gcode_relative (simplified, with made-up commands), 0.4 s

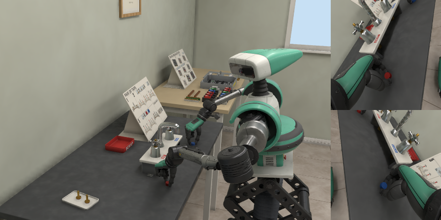R 389 -219 15, 1 0 -100, 71 70 1, 10, tips 15 29 125, 15 63 126, 6 45 64, -10 42 58, -22 41 52. L 389 221 15, 0 0 -100, -71 70 0, 10, tips 15 -30 124, 15 -64 125, 6 -45 64, -10 -42 57, -22 -41 52. Base. Camera -2 1510 812, 29 -90 -33, -95 -31 2

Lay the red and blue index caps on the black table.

T1 G91 G1 X-0.2 Y-0.2 Z13.8 A0.0 B0.0 C0.0 S22.3
T1 M100 (thumb) -0.2 -9.7 -0.1
T1 M100 (index) 0.1 11.2 -0.3
T1 M100 (middle) 0.1 0.0 2.1
T1 M100 (ring) 0.4 0.6 1.5
T1 M100 (little) -0.4 -1.1 2.0
T2 G91 G1 X0.0 Y0.8 Z12.9 A0.0 B0.0 C0.0 S21.1
T2 M100 (thumb) -0.1 8.8 -0.1
T2 M100 (index) 0.1 -9.7 -0.3
T2 M100 (middle) 0.0 0.0 2.1
T2 M100 (ring) 0.2 1.2 2.1
T2 M100 (little) -0.7 0.2 1.5
